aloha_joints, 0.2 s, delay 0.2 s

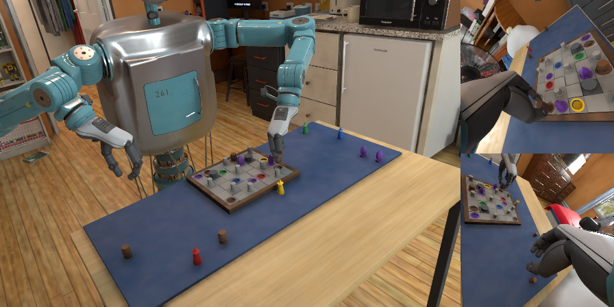R joints 66 70 -40 112 86 -72 -3, 512 -311 947, 0 0 -100, 79 62 0, 21, tips 15 29 124, 24 65 125, 6 65 125. L joints 102 39 -102 95 90 -40 -3, 564 99 844, 1 0 -100, -52 85 0, 6, tips 15 -31 124, 16 -60 125, 7 -44 65. Torso joints 213. Base. Camera 1234 -482 1341, -74 47 -48, 58 81 -11
[1.774, 0.676, -1.785, 1.664, 1.564, -0.701, -0.049, 0.06, 0.015, -0.031, 0.124, 0.016, -0.060, 0.125, 0.007, -0.044, 0.065, 1.153, 1.223, -0.696, 1.947, 1.504, -1.249, -0.049, 0.21, 0.015, 0.029, 0.124, 0.024, 0.065, 0.125, 0.006, 0.065, 0.125, 0.213, 0.000, 0.000, 0.000]

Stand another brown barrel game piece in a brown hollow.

[1.754, 0.671, -1.787, 1.658, 1.554, -0.686, -0.055, 0.00, 0.016, -0.037, 0.123, 0.017, -0.054, 0.124, 0.007, -0.044, 0.065, 1.153, 1.223, -0.696, 1.948, 1.504, -1.249, -0.049, 0.21, 0.015, 0.029, 0.124, 0.024, 0.065, 0.125, 0.006, 0.064, 0.125, 0.213, 0.000, 0.000, 0.000]
